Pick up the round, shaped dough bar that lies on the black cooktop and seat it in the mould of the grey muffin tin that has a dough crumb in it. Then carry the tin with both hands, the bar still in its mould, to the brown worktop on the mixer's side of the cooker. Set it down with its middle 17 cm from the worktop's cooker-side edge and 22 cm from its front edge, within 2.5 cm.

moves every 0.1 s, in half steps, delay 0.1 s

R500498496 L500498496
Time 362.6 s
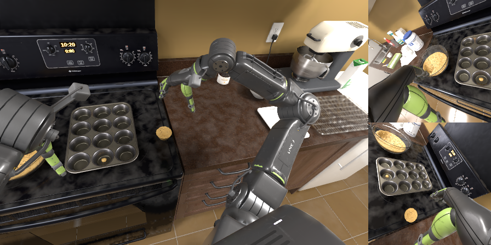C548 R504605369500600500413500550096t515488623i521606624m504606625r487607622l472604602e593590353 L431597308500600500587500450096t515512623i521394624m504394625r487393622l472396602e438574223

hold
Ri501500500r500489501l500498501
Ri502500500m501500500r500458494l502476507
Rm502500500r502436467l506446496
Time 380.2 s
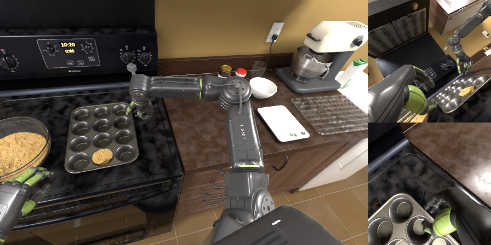C548 R459645394437578505567551554024t515527624i524567625m506567625r490540566l479539560e546590366 L416632311513557581491582443022t515472624i523434625m506435625r490460566l479461560e420604188

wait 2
R500496496
R501496494
hold
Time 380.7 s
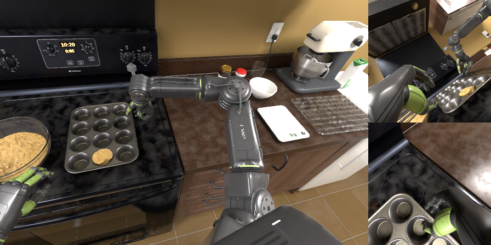C548 R458646394437578505567551554024t515527624i524567625m506567625r490540566l479539560e546590365 L416632311513557581491582443022t515472624i523434625m506435625r490460566l479461560e420604188

hold
hold
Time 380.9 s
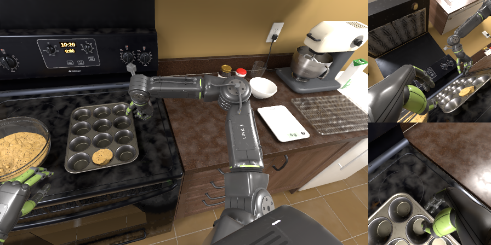C548 R458645393437578505567550554024t515527624i524567625m506567625r490540566l479539560e546590365 L416632311513557581491582443022t515472624i523434625m506435625r490460566l479461560e420604188

R500504498 L502510504
R500510498 L503526510
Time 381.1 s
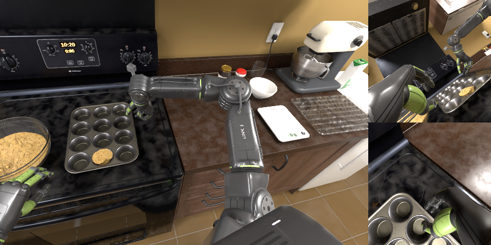C548 R458646393437578505567551554024t515527624i524567625m506567625r490540566l479539560e546590365 L416633311513557581491582444022t515472624i523434625m506435625r490460566l479461560e420604188

R502518498 L504546519
R502522496 L504560524500500500500
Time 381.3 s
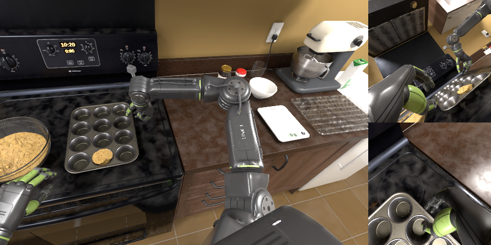C548 R458647393437578505567551554024t515527624i524567625m506567625r490540566l479539560e546590366 L417637312513557581491582443022t515472624i523434625m506435625r490460566l479461560e420606189

R502524496 L505568529
R502522496 L503566528
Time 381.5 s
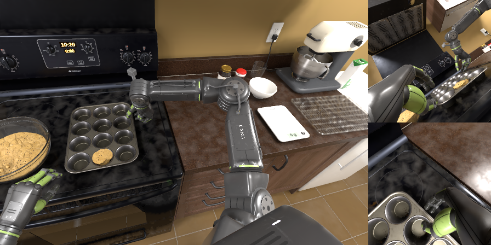C548 R458650393437578505567551554024t515527624i524567625m506567625r490540566l479539560e546591366 L417644316513558581491582443022t515472624i523434625m506435625r490460566l479461560e419611193

R502522496 L505552529500500500500
R500520496 L505536529
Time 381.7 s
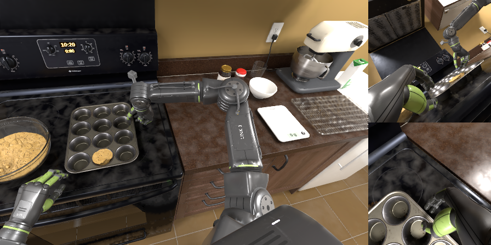C548 R459653393437578505567551554024t515527624i524567625m506567625r490540566l479539560e546592366 L417651319513557581491582443022t515472624i523434625m506435625r490460566l479461560e418616197

R496514496e490496497 L505520529
R493506493e486490495 L505508527
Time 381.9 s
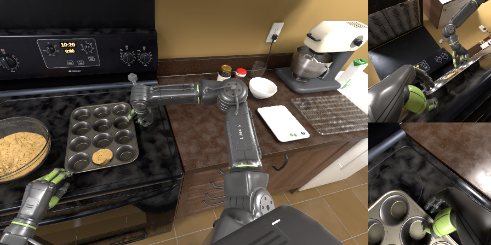C548 R458656393437578505567551554024t515527624i524567625m506567625r490540566l479539560e545593367 L418655323513558581491582443022t515472624i523434625m506435625r490460566l479461560e418620201

R491500493e486492495 L506500525
R491498493 L504496524
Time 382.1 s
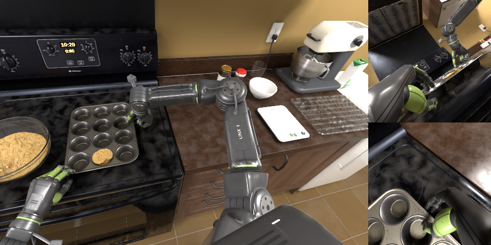C548 R457656393437578505567551554024t515527624i524567625m506567625r490540566l479539560e544592366 L418656326513558581491582443022t515472624i523434625m506435625r490460566l479461560e418621204

R491498493 L506498525e503498530
R492498495 L506498521
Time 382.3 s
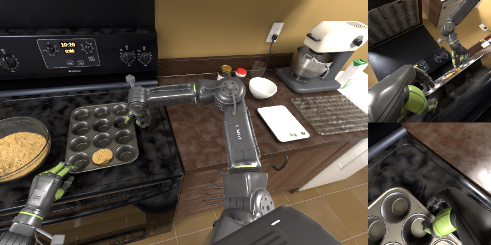C548 R456656392437578505567550554024t515527624i524567625m506566625r490540566l479539560e543591366 L419656329513558581491582443022t515472624i523434625m506435625r490460566l479461560e419621207

R496498496 L503498512
hold
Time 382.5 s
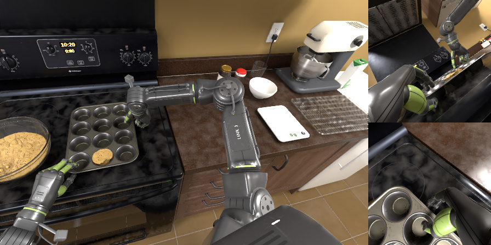C548 R456656392437578505567551554024t515527624i524567625m506566625r490540566l479539560e542591365 L419656332513558581491582443022t515472624i523434625m506435625r490460566l479461560e419621210

Rm500501501
Rt500505500i500495500m500496501 Lt500494500i500503500m500504500
hold
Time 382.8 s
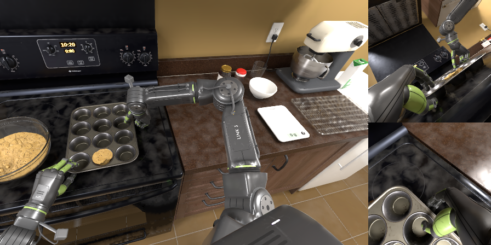C548 R456656392437578505567550554024t515527624i524567625m506566625r490540566l479539560e542591365 L419656332513558581491582443022t515472624i523434625m506435625r490460566l479461560e419621210

Rt500505500i500495500m500495500 Li500504500m500504500
Rt500504500i500495500m500494500 Lt500495500i500504500m500504500
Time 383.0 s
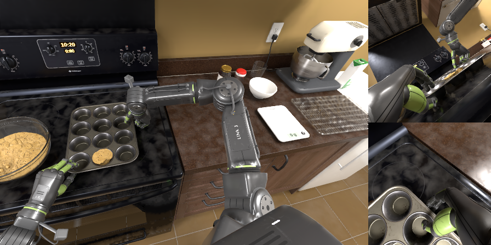C548 R456657392437578505567550554018t515530624i524563625m506564626r490540566l479539560e542591365 L419656332513558581491582443016t515468625i523436625m506437625r490460566l479461560e419621210

Rt500504500i500495500m500494500 Lt500500499m500504500
Rt500504500i500495500m500494500 Lt500501499i500504500m500504500
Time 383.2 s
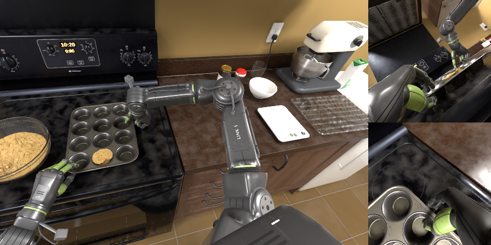C548 R455657392437578505567551554013t515533624i524561625m506561626r490540566l479539560e542591365 L419656332513558581491582443013t515467625i523438625m506439625r490460566l479461560e419621210

Rt500504500i500500499m500494500 Li500504500m500505500
Rt500504500i500501499m500494499 Lt500501500i500504500m500505500
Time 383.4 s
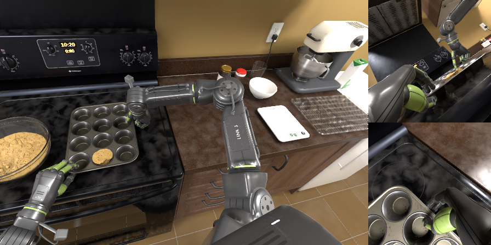C548 R456657392437578505567551554008t515535624i524559626m506557626r490540566l479539560e542591365 L419656332513558581491582443011t515467624i523440625m506442625r490460566l479461560e419621210

Rt500505500 Lt500501500i500504500m500505500
Rt500505498i499496499m500497498 Li500504500m501500500
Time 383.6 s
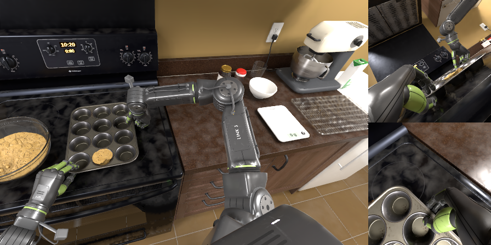C548 R456657392437578505567551554005t515537625i524560625m506554626r490540566l479539560e542591365 L419656332513558581491582443009t515468624i523443625m506444625r490460566l479461560e419621210

Rt502517493i498489497m499491495r500500498l500500498 Li500504500m500499499
Rt504528486i497484494m498485491r500500497 Li500504500
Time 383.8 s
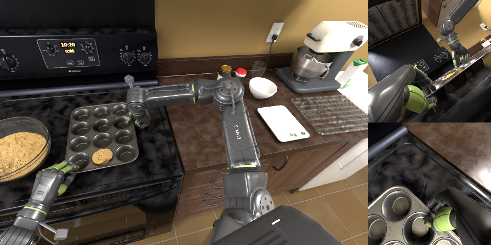C548 R456657392437578505567551554004t515538625i524560625m507553626r490540566l479539560e542591365 L419656332513558581491582443008t515468624i523445625m506445626r490460566l479461560e419621210

Rt504532483i497483493m498483490l501500497 Lt501487497i499505498m499508497r500500499l500500499
Rt504534482m498483490r500500497l501501497 Lt503473490i497512494m499515493r500500497l500500497
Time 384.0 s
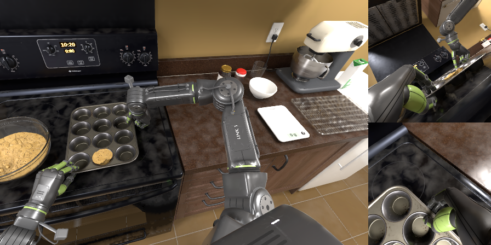C548 R455657392437578505567551554000t516539624i523556624m507552625r490540564l479539558e542591365 L419656332513558581491582443008t515469624i524446626m506444625r490460566l479461560e419621210

Rt503534481r500500497 Lt505464482i496517490m498520489
Rl500500498 Lt505467483r500500497
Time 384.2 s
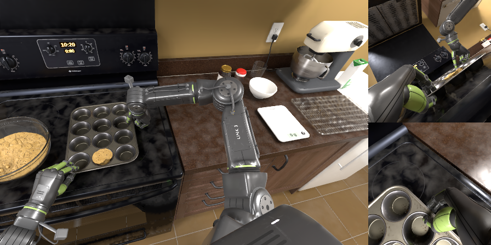C548 R455657392437578505567551554000t516540624i523555624m507552625r491540563l479539557e542591365 L419656332513558581491582443003t515465623i523447625m507446625r490460565l479461559e419621210

Rr500500497l500500498 Lt504475489i498516493m497516492r500500497l501499498
Rl500500498 Lt504480492m497515492r500500497l501499498
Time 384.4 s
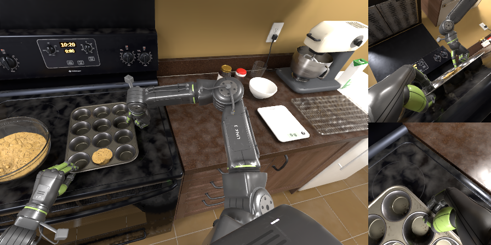C548 R455657392437578505567551554000t516540624i523555624m505552625r491540561l479540555e542591365 L419656332513558580491581443000t514461622i520447624m507448625r490460563l479461557e419621210

Rm499483489r499500497l500501498 Li498515494m498515492r500500497l501499498
Lt502475489m498515490r500500497l500500498
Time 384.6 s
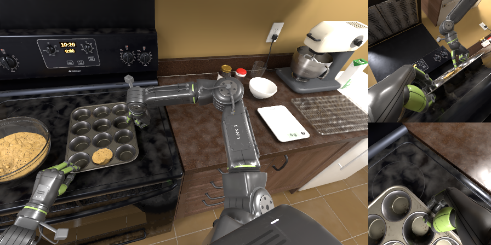C548 R455657392437578505567551554000t516540624i523555624m505552625r491540559l479540554e542591365 L419656332513558580491581443000t516463623i530447625m507448626r490460561l479460556e419621210

Lt503471486i491517491m497517489l500500498
R502492498t502534481i497487495r500501499l500501498 L501492494t505469485i496520490m498519487r500499497l500500498
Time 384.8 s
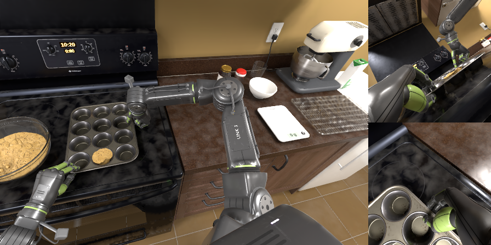C548 R455657392437578505567551554000t517540624i523555624m506552625r490540558l479540553e542591365 L419656332513558580491581443000t515462622i523447625m506448626r490460560l479459554e419621210

R502482498 L501480494t506470485l500500498
R502468498 L498466496i495519490l500499498
